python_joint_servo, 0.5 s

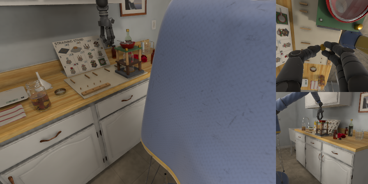R joints 128 22 -126 86 -74 37 -36, 851 -159 1185, -2 0 -100, -100 -8 2, 5, tips 0 -16 176, 15 15 178, -15 9 178. Torso joints 696. Base. Camera -110 419 1426, 64 -57 -52, -68 -73 -2
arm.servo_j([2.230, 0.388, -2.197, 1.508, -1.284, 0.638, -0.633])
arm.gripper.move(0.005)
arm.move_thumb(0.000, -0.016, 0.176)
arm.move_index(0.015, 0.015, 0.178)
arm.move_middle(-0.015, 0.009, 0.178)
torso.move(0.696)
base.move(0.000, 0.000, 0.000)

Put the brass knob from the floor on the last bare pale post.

arm.servo_j([2.234, 0.460, -2.238, 1.457, -1.294, 0.651, -0.070])
arm.gripper.move(0.000)
arm.move_thumb(0.000, -0.003, 0.171)
arm.move_index(0.015, 0.002, 0.174)
arm.move_middle(-0.015, 0.002, 0.174)
